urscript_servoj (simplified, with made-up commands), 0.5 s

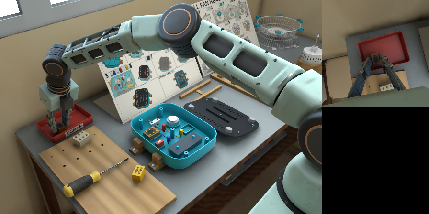R joints 8 77 49 53 -66 51 39, 774 139 825, 34 1 -94, 1 -100 -1, 32. Torso joints 372. Base. Camera -25 461 1469, 57 -57 -59, -71 -70 -1
servoj([0.1347, 1.3510, 0.8573, 0.9291, -1.1540, 0.8951, 0.6875])
rq_move(196)
set_torso([0.372])
set_base([0.000, 0.000, 0.0000])

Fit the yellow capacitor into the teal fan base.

servoj([0.1928, 1.1756, 0.8748, 1.1353, -1.1229, 0.9797, 0.8915])
